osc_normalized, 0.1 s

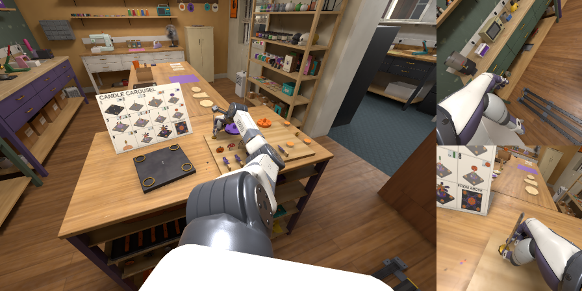R 214 -879 50, 35 13 -93, 39 -92 2, 6, tips 15 31 124, 15 61 126, 6 44 74, -10 40 66, -21 39 59. L 555 313 248, 0 0 -100, -100 0 0, 96, tips 15 12 123, 21 -106 124, 4 -106 125, -13 -107 122, -28 -104 102. Base. Head -81 37. Camera 64 -86 577, 13 -78 -61, -99 -16 0

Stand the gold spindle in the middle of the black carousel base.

[0.002, 0.003, -0.015, 0.000, 0.000, 0.000, 0.86, 0.000, 0.000, 0.000, 0.000, 0.000, 0.000, 0.000, 0.000, 0.000, 0.000, 0.000, 0.000, 0.000, 0.000, 0.000, 0.000, 0.000, 0.000, 0.000, 0.000, 0.000, -1.00, 0.000, 0.000, 0.000, 0.000, 0.000, 0.000, 0.000, 0.000, 0.000, 0.000, 0.000, 0.000, 0.000, 0.000, 0.000, 0.000, 0.000, 0.000, 0.000, 0.000]
